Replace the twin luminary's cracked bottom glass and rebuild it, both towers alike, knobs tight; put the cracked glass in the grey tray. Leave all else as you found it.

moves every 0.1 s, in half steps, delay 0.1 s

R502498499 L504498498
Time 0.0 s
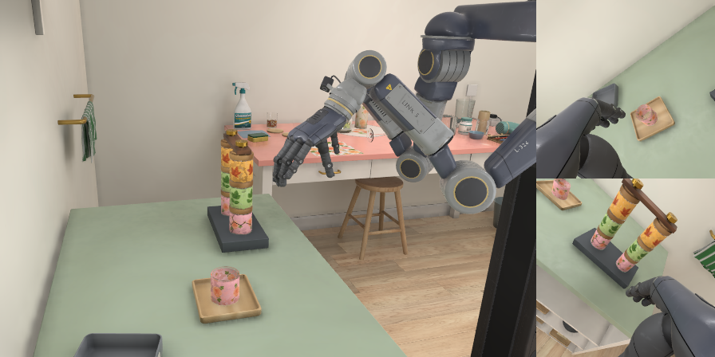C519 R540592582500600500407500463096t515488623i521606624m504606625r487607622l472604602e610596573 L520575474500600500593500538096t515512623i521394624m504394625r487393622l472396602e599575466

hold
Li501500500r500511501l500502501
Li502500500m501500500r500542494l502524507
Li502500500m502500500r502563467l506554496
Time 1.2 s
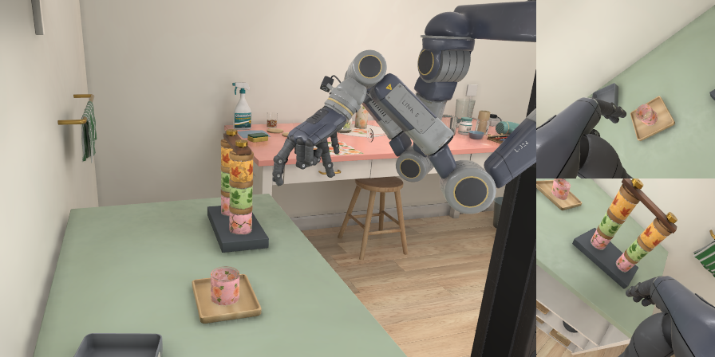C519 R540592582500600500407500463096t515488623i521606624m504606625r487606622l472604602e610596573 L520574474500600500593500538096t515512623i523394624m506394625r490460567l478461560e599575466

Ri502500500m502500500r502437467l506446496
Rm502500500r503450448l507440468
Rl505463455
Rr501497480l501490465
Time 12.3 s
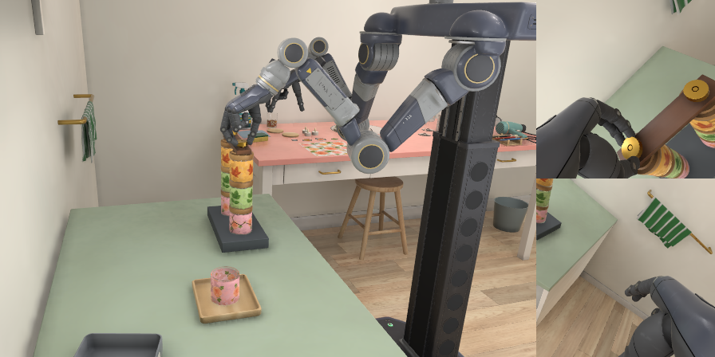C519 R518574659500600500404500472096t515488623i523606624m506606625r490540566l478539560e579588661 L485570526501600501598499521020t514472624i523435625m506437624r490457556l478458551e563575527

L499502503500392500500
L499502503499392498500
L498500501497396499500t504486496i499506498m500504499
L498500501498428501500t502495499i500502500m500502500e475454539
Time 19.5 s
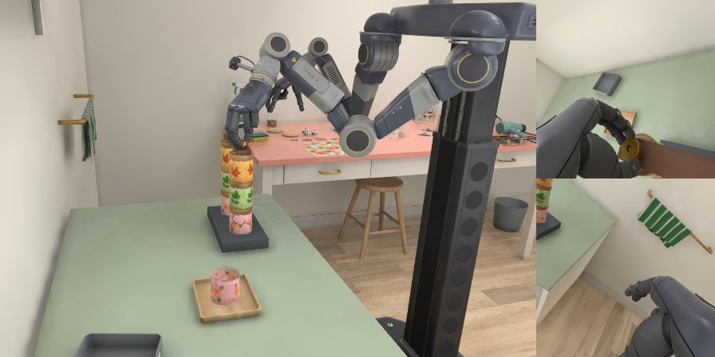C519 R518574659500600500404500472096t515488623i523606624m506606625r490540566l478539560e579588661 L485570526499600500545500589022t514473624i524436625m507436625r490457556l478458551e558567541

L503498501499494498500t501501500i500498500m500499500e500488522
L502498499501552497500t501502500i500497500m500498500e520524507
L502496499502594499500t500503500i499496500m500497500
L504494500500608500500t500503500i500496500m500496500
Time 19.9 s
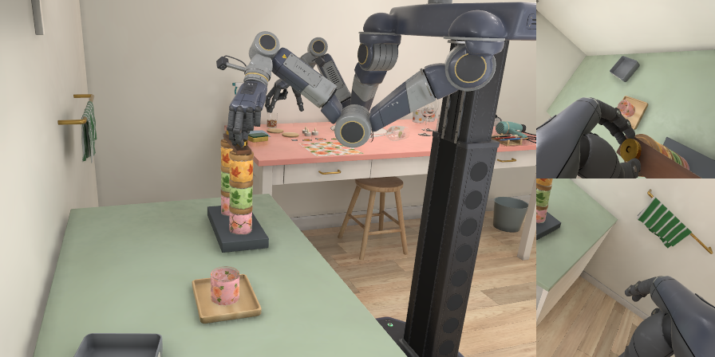C519 R518574659500600500404500472096t515488623i523606624m506606625r490540566l478539560e579588661 L485570527500600500539500592026t514475624i524434625m507434625r490457556l478458551e558565546

L504494498500610500500
L503498497500610500500t500501500i500498500m500497500r500501502l500500502
L501498497500610500500r500502506l500501503
L502498499500610500500i500499501r500501504l501503504
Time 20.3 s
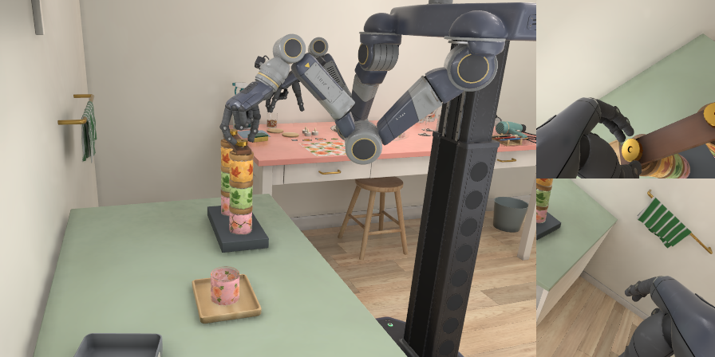C519 R518574659500600500404500472096t515488623i523606624m506606625r490540566l478539560e579588661 L485569527500600500594500533032t514478624i524430625m507430625r490457556l478458552e563574539

L504498498502610499500r500501503l501502505
L504498498502610499500t501500500i500499500r500502503l500500503
L504500498502610499500t501494501i500506500m500505500r500501505l500500504
L504502498502610499500t501490501
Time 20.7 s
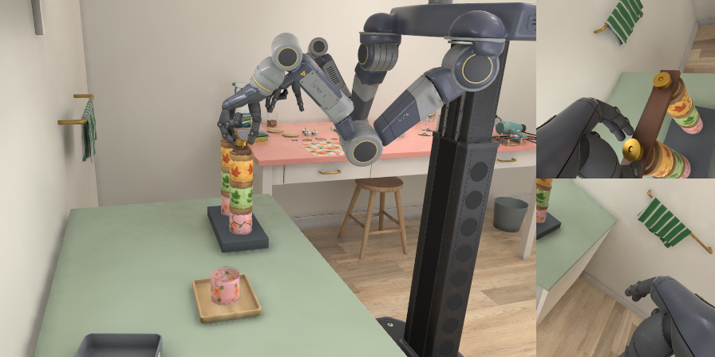C519 R518574659500600500404500472096t515488623i523606624m506606625r490540566l478539560e579588661 L485569527500600499588499453034t514478624i524429626m507429625r490460562l479461557e558570529

L504502498502608499500t500495500m500506500
L502500499503598501500t500500499i500505500m500506500
L502500499503586501500t499494498i500503499m500502499e469434457
L502502499500522500500t499487497i499504498m500502498r500499498l500500498
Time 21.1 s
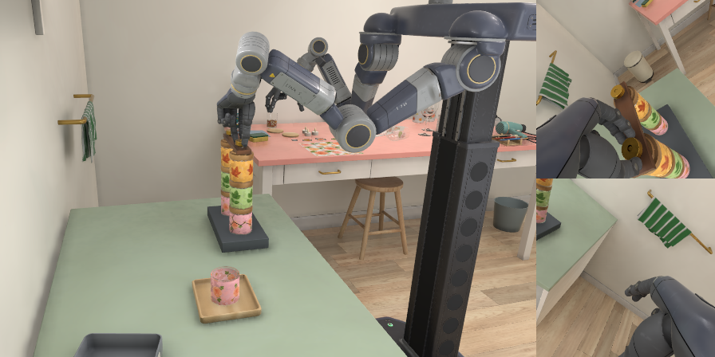C519 R518574659500600500404500472096t515488623i523606624m506606625r490540566l478539560e579588661 L485570527500600500528500404024t516474625i524435626m507435626r490460566l479461560e550558519

L503500497500442500500t499482496i499505498m499503498r500500497l501500497e525548503
L504500498500400500500t499485496
L502500499500390500500r500500497l501499497
L500500500500390500500t502487497m500506498r500500497
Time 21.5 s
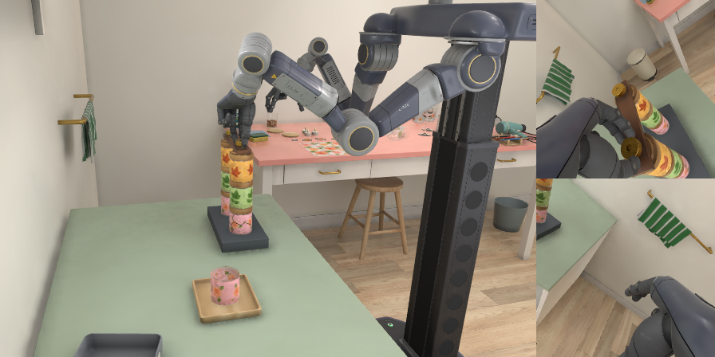C519 R518574659500600500404500472096t515488623i523606624m506606625r490540566l478539560e579588661 L485570527500600499549499413022t514472624i524435625m506434625r491460563l479461557e553563518

L500500500500390500500l500500498
L500500500500390500500r499500497l500500498
L502500499500390500500e523522549
L502500499498390501500t502486496m500505498r500499497l500499498
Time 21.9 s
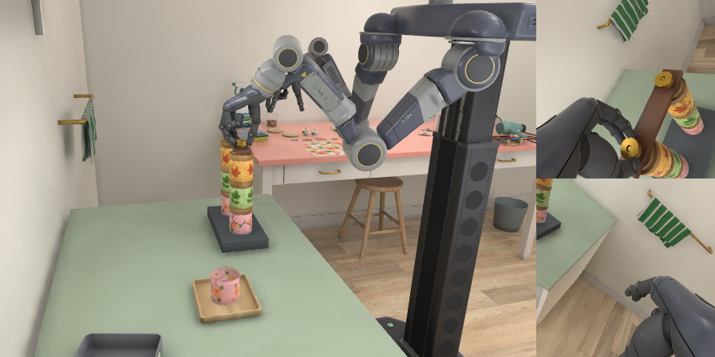C519 R518574659500600500404500472096t515488623i523606624m506606625r490540566l478539560e579588661 L485570527501600500597499477022t514472625i524436625m506435625r490460560l479460554e561574526

L502500499498390501500
L502500499498390501500
L501500497498390501500t503486496r499499499l500499498
L501500497498390501500
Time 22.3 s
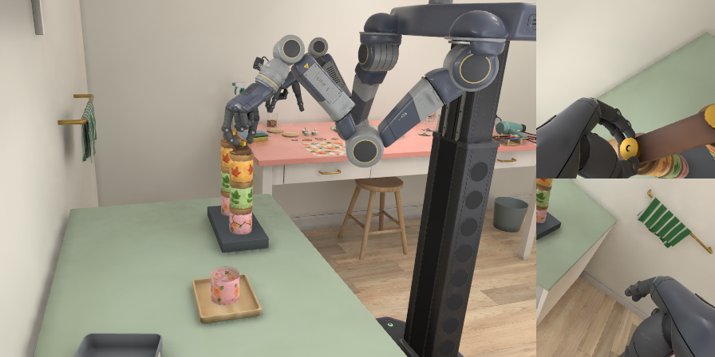C519 R518574659500600500404500472096t515488623i523606624m506606625r490540566l478539560e579588661 L485570527500600501583499555021t514472624i524436625m506434625r490459557l479459552e562573536

L501500497498392501500t503488497i499504499m500505498r500499499
L501500497498422501500t501495499i500502499m500502499l500500501e474450537
L502498499500464500500t500501500i500499500m500499500r501501501
L504498498500522500500t500502500i500498500m500498500r500501501e512510514
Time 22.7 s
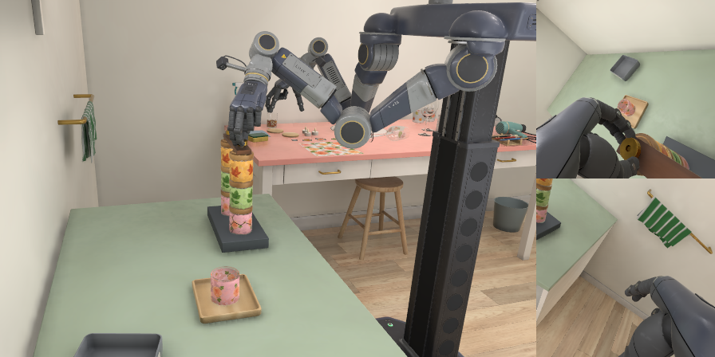C519 R518574659500600500404500472096t515488623i523606624m506606625r490540566l478539560e579588661 L485570527500600500526500597022t513472624i524436625m506434625r490458556l478458551e556563544

L503496497500576500500t501503500i500497500m500497500
L506496498500604500500t500504500i500496500m500496500
L506494498500610500500t501504500i500495500m500497500r500500502l500500501
L503496497500610500500r500501506l501502505
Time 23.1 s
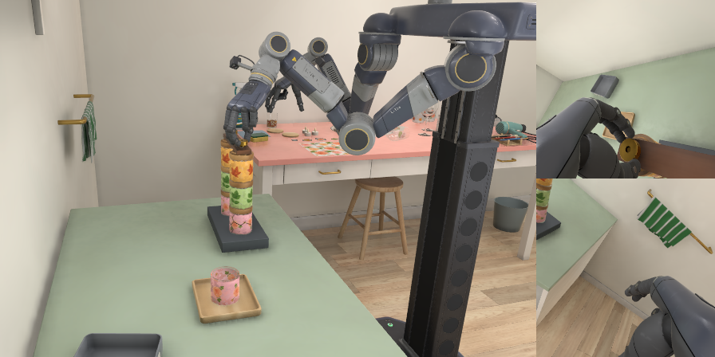C519 R518574659500600500404500472096t515488623i523606624m506606625r490540566l478539560e579588661 L485569527500600500565499576029t514476624i524433625m506430625r490459557l478458552e561570543

L501498497500610500500t501501500l500501504
L504498498500610500500r500500503
L504498498501610502500r500500502l500500502
L504498498503610501500r500500502
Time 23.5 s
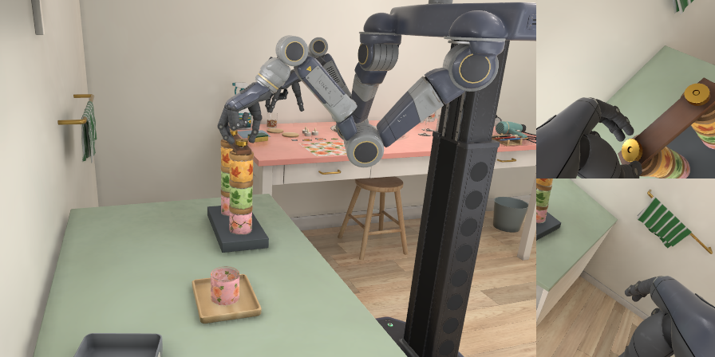C519 R518574659500600500404500472096t515488623i523606624m506606625r490540566l478539560e579588661 L485569527501600500600499503034t514478624i524429625m506429625r490460563l478460556e562574535

L503500497502610499500r500500503l501501503
L501502497502610499500
L502502499502610499500t501497500i500501500m500502500
L504502498500602500500t501495500i500509500m500504500
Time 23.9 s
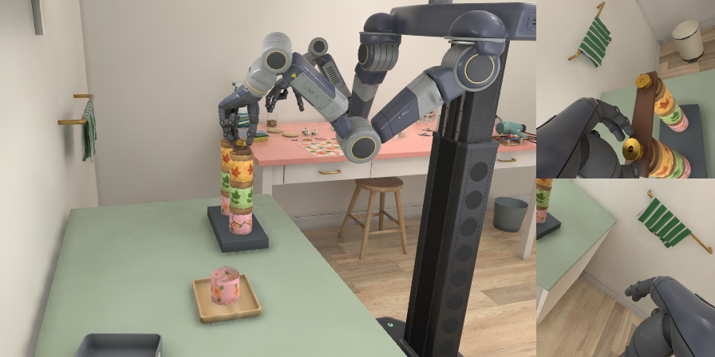C519 R518574659500600500404500472096t515488623i523606624m506606625r490540566l478539560e579588661 L485569527500600500569500428034t514478624i524429625m506429625r490460566l479461559e555567524

L506502498500594500500t500495500m500504500
L504500498502576499500t500501500i500504500m500504500e474436463
L504500498503540501500t500501500i499499500m500504500
L503500497501510502500m500504500
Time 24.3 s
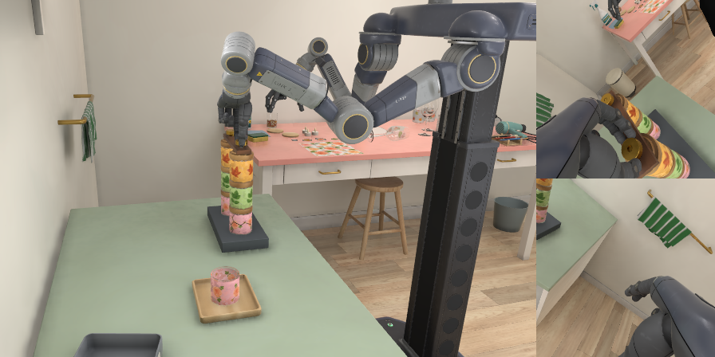C519 R518574659500600500404500472096t515488623i523606624m506606625r490540566l478539560e579588661 L485570527501600500506500400025t515475625i524435625m506433625r490460566l479461559e548553516

Lt500497500i499502500m500499500
Lt500492498i500505499m500501499r500500498l500500499
L504498498t501487497i499507498m500504498r500500497l500500497
L504498498500496500500t501490497l501500497
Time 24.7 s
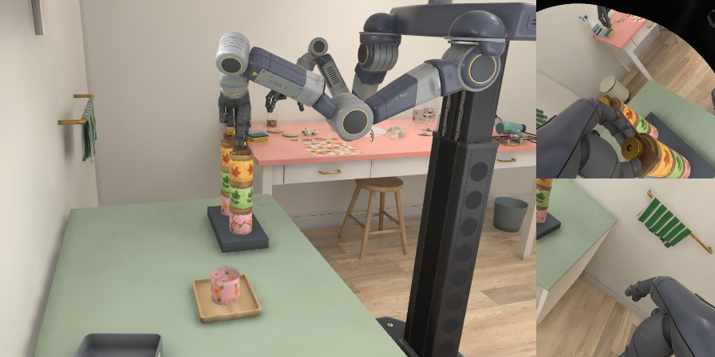C519 R518574659500600500404500472096t515488623i523606624m506606625r490540566l478539560e579588661 L485570527500600500501500400024t515474624i524435626m506435625r490460566l479461559e548552515

L504498498500462500500t501490498i499507498r500500497
L504498498500420500500t501492498m500503499r500500497l501499498
L504498498500398500500t501493499l500500498
L504498500500394500500t502491498r500500497l500500498
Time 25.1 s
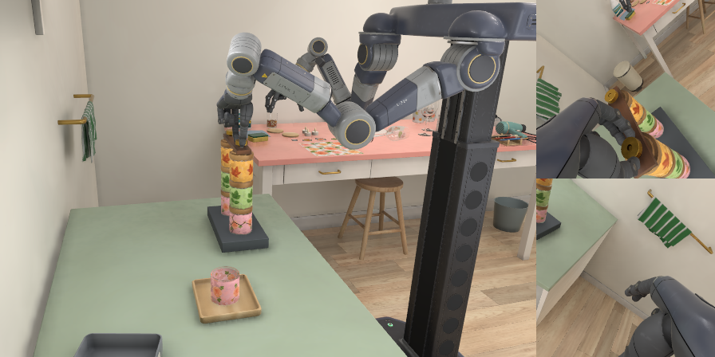C519 R518574659500600500404500472096t515488623i523606624m506606625r490540566l478539560e579588661 L485570527500600500531500405021t514472624i524435625m507436624r490460562l479460556e551559517

L503498501500392500500t503490498l500500498
L502500499500392500500t504488497i499507498m499504499r500499497l500499498
L502500499500392500500l500499498
L503498501500392500500l500499498
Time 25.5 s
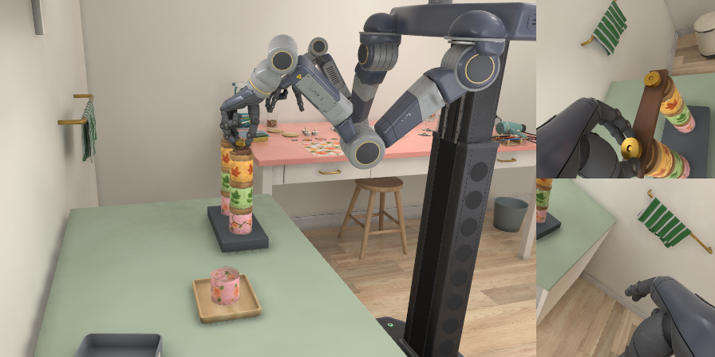C519 R518574659500600500404500472096t515488623i523606624m506606625r490540566l478539560e579588661 L485570526500600500591500458021t514473624i524436625m506436624r491460559l479460553e560572525

L503500501499392498500r499499499
L501500502499392498500
L501500502497392499500
L501500502497392499500r500499499l500499499
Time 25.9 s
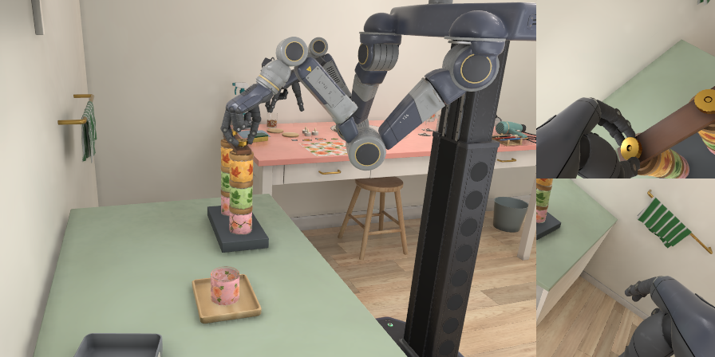C519 R518574659500600500404500472096t515488623i523606624m506606625r490540566l478539560e579588661 L485570526500600501593499538021t514473624i524436625m506437624r490458557l478459551e563575534

L501500502499392498500
L500498500499394498500t503490498
L500498500497424499500t502496499i500503499m500501499e474448537
L500498500497466499500t501500500i500499500m500499500r500501501l500501501
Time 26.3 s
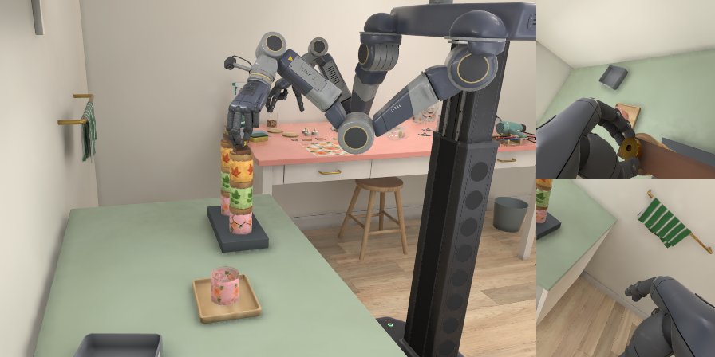C519 R518574659500600500404500472096t515488623i523606624m506606625r490540566l478539560e579588661 L485570526500600501536499593021t513473624i524436625m506437624r490458556l478458551e557565542

L501498502500524500500t501502500i500498500m500498500e511510515
L502496499502578499500t501503500i500496500m500497500
L504494498501604497500t501504500i500496500m500497500
L504494498500610500500t500502500m500498500
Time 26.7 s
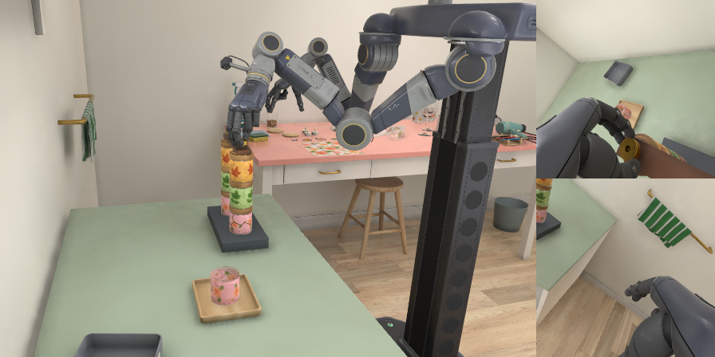C519 R518574659500600500404500472096t515488623i523606624m506606625r490540566l478539560e579588661 L485570527500600500548500588026t514475624i524434625m505434625r490459557l478459551e559567545

L504496498501610502500i500497500m500497500r500500502l501500501
L504498498500610500500t501500500l500500503
L502498499500610500500m501498500r500501505l500501503
L501498497501610502500l501503504
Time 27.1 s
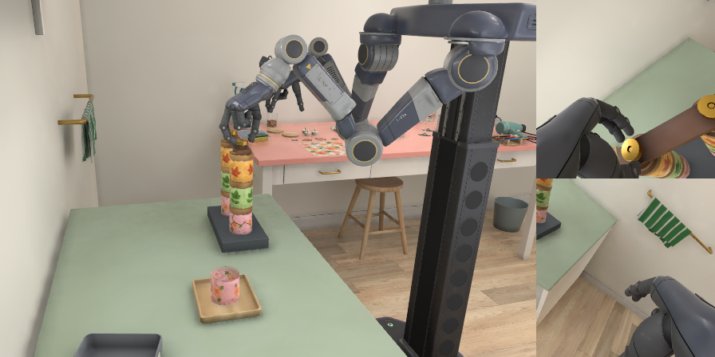C519 R518574659500600500404500472096t515488623i523606624m506606625r490540566l478539560e579588662 L485569527501600500597499524032t514477624i524430625m505430625r490459559l478459553e563574537

L504498498502610499500l501502503
L504500498502610499500t500498500i500502500m500501500r500500504l501500504
L504500498502610499500t500496500i500504500m500504500r500500504
L504502498502610499500i500504500
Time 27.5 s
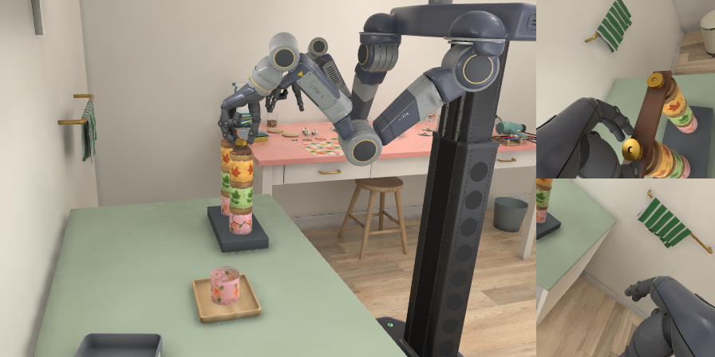C519 R518574659500600500404500472096t515488623i523606624m506606625r490540566l478539560e579588662 L485569527500600499583500444032t515477624i524429625m506430625r490460563l479461557e557569527

L503502497502604499500t500501500i500504500m500504500l500500501
L502502499500594500500i500504500m500504500
L504500498501558502500i500504500m500504500e481454465
L504500498501480502500t500499500i499500500m500499500
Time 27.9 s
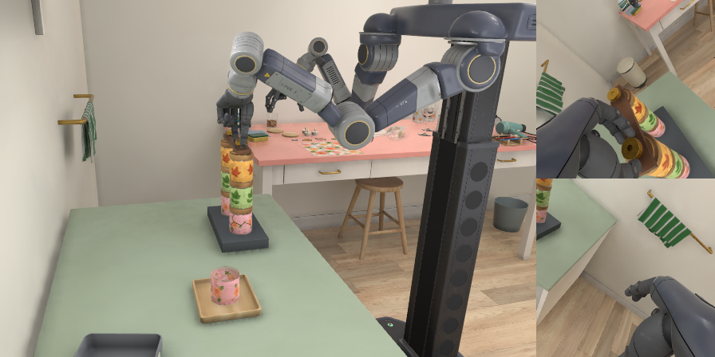C519 R518574659500600500404500472096t515488623i523606624m506606625r490540566l478539560e579588661 L485570527500600499519499402026t515476624i524434625m506435625r490460566l479461559e549556518

L505500496500416500500t501493499i499502499m500501499r500500499l500500499
L506500498500394500500t501488498i499504499m500503499r500500497l500500497
L504498498500392500500t501488497i499506498m500504498l501500497
L502500499500392500500i499507498m500506498r500500497
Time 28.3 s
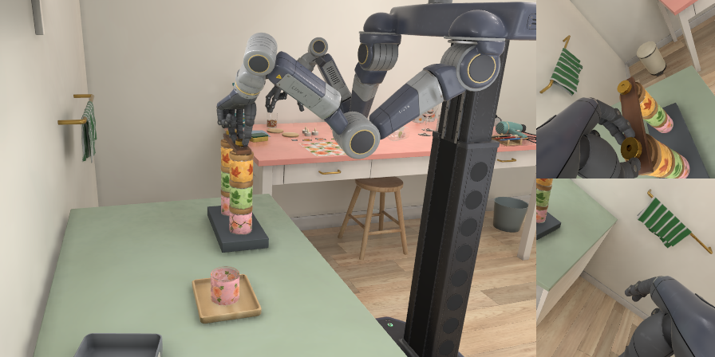C519 R518574659500600500404500472096t515488623i523606624m506606625r490540566l478539560e580588661 L485570527500600500558499419023t514473624i524435625m506435625r490460565l479461558e555565520

L502500499500392500500t503489498r500500497l501499498
L503498501500392500500r500500497l500500498
L502498499500392500500r500500497l500500498
L502500499500392500500r500500497l500500498
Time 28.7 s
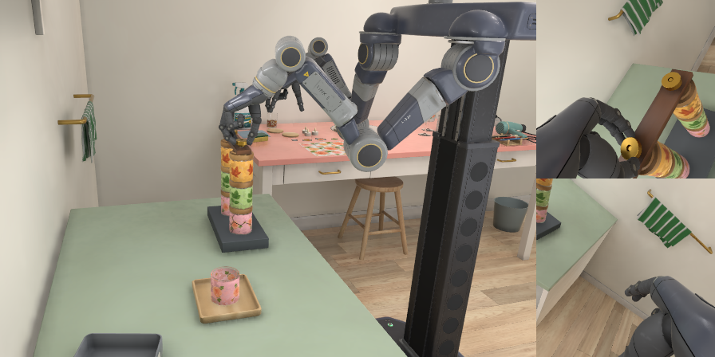C519 R518574659500600500404500472096t515488623i523606624m506606625r490540566l478539560e579588661 L485570527500600500599500487021t514473624i524436625m507436624r490460561l479460555e562574528

L503500501498392501500
L501500502497392499500r500499498l500499498
L500500500499392498500
L500500500499392498500
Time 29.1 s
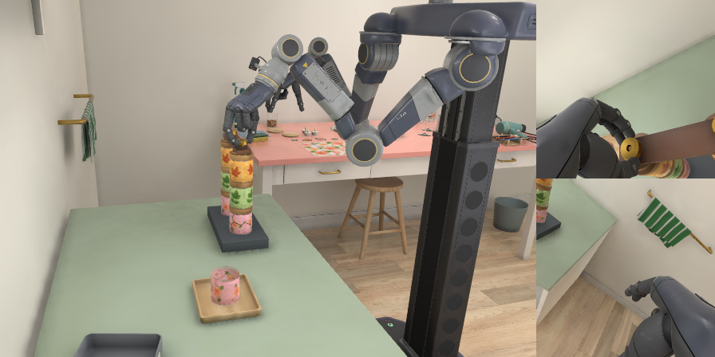C519 R518574659500600500404500472096t515488623i523606624m506606625r490540566l478539560e579588661 L485570526500600500577500564021t514473624i524436625m507436624r490460558l479460553e562573537

L500500500499406498500t502493498i500503499m500503499e469442545
L502498499500442500500t501499500i500501500m500501500
L503498501500494500500t501501500i500498500m500499500l500500501e500490522
L502498499499554498500t501502500i500497500m500498500e522528506
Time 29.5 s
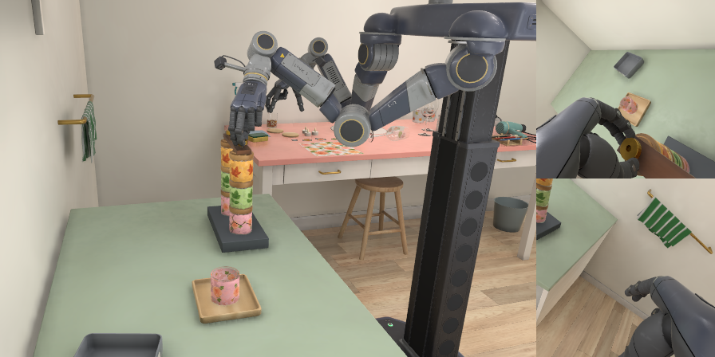C519 R518574659500600500404500472096t515488623i523606624m506606625r490540566l478539560e579588661 L485570527499600500523500597022t513473624i524436625m507436625r491459558l479459552e556563545

L502496499499594498500t501503500i500496500m500496500
L502496499500608500500t500503500
L504494498500610500500i500498500
L504496498500610500500t501501500i500498500m500498500r500500502l501501502
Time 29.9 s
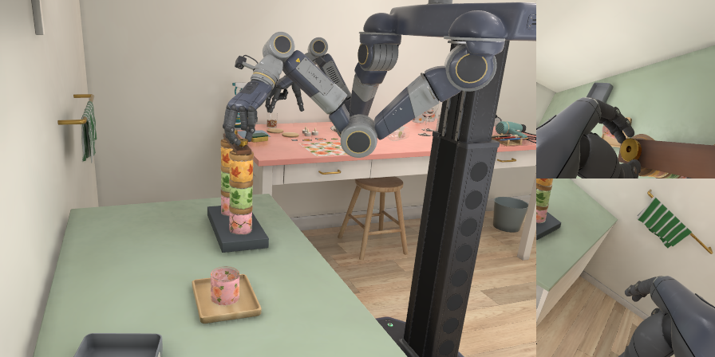C519 R518574659500600500404500472096t515488623i523606624m506606625r490540566l478539560e579588661 L485569527500600500572500569029t514477624i524432625m507432625r491459558l478459553e561571542

L502498499500610500500m500498500r499499504l500501504
L502500499502610499500i500498500m500498500r500501505
L504500498502610499500r500501504l500500503
L503498497503610501500r500501503
